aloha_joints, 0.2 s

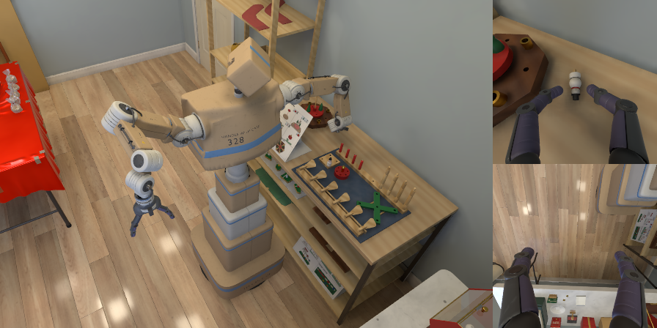R joints -6 132 0 104 -70 39 23, 288 -520 345, 0 0 -100, 0 100 0, 126, tips 0 -74 146, 0 74 147. L joints 13 87 -81 91 -58 -44 -40, -28 733 43, -41 66 -63, 85 53 0, 37, tips 0 27 146, 0 -27 146. Torso joints 565. Base. Camera 1075 -633 1417, -59 38 -72, 52 85 2
[0.224, 1.510, -1.411, 1.592, -1.008, -0.775, -0.707, 0.29, 0.000, 0.027, 0.146, 0.000, -0.027, 0.146, -0.102, 2.312, 0.003, 1.809, -1.226, 0.678, 0.405, 1.00, 0.000, -0.074, 0.146, 0.000, 0.074, 0.147, 0.565, 0.000, 0.000, 0.000]

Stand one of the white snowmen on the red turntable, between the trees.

[0.215, 1.502, -1.419, 1.561, -0.972, -0.763, -0.734, 0.30, 0.000, 0.027, 0.146, 0.000, -0.027, 0.146, -0.102, 2.312, 0.003, 1.809, -1.226, 0.678, 0.405, 1.00, 0.000, -0.074, 0.146, 0.000, 0.074, 0.147, 0.565, 0.000, 0.000, 0.000]
